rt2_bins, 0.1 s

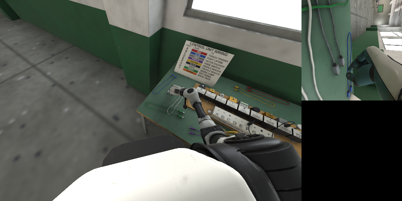R 550 -328 58, 65 -26 -71, 38 92 2, 0, tips 15 38 124, 16 56 126, 7 44 74, -10 40 66, -21 39 60. Base. Head -12 57. Camera 60 -20 762, 52 -11 -84, -21 -98 0

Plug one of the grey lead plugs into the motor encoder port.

0 128 128 127 128 128 128 255 128 128 128 128 128 128 128 128 128 128 128 128 128 128 128 128 128 128 128 128
